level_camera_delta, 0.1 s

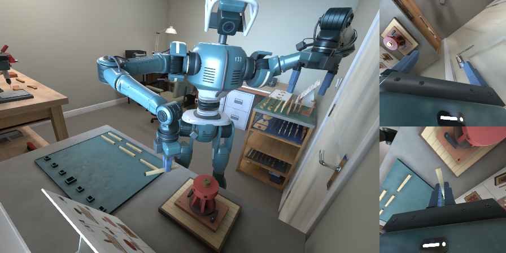R -37 418 484, 0 100 1, 43 1 -90, 9. L 418 127 595, 0 100 0, 99 0 11, 110. Base. Camera 575, 5 46 89, 99 -10 0

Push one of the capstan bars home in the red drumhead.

R524481441499463499492 L500500500500500500500
